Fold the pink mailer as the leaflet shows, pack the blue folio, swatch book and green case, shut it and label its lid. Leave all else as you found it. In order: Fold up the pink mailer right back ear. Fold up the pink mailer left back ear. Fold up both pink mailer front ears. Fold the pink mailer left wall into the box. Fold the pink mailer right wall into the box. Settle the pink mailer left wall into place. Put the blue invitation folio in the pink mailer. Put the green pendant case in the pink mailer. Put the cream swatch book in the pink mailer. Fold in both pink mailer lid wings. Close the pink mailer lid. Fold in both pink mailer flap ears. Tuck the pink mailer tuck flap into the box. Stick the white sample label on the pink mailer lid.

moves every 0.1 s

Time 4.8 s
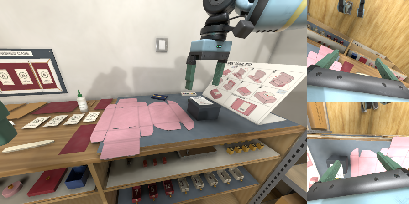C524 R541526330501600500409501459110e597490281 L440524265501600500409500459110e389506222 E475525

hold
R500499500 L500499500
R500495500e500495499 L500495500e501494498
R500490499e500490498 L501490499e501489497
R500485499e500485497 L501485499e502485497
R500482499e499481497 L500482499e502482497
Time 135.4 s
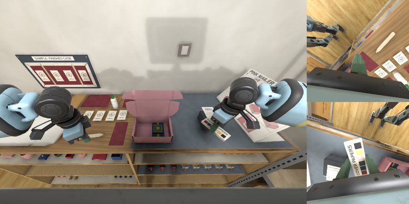C541 R571604315500600500414500449044e633549268 L429603302500600500450500587000e363544264 E500541

R455504506500501500500
R445506508500505500500
R445505507500509500500
R446505506500511500500e461502536
R447505506500512500500e458501533
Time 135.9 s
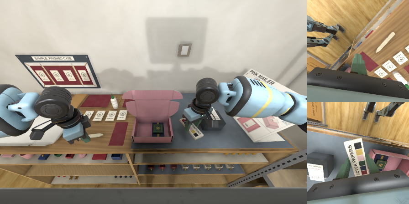C541 R542607319501600500408501461044e615552288 L429603302500600500450500587000e363544264 E500541

R446505507500512501500e456503530
R446506507500512501500e455504527
R446506507500512500500
R446504507500512500500
R446504506500512501500
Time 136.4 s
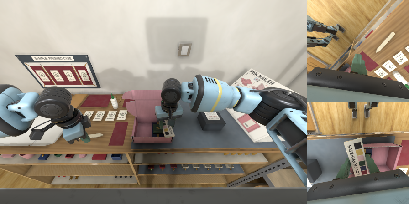C541 R513609323501600500401501483044e590554302 L429603302500600500450500587000e363544264 E500541

R446505506500512501500
R447505507500511500500
R449506509500511500500e449501506
R458511518
R471518527501502501500
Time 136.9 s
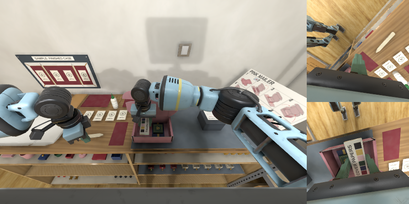C541 R487614330501600499400501500044e562556307 L429603302500600500450500587000e363544264 E500541

R487532525
R497545518
R502553510
R502552505e493524494
R501539502
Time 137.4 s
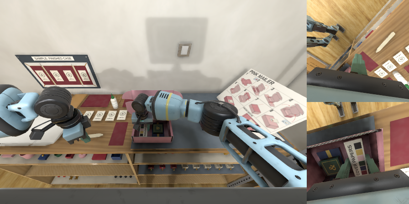C541 R485638337500600500400500500044e554568304 L429603302500600500450500587000e363544264 E500541

R501522501500500500510
R501511500
hold
hold
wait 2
R500476500 L497501515500501499540
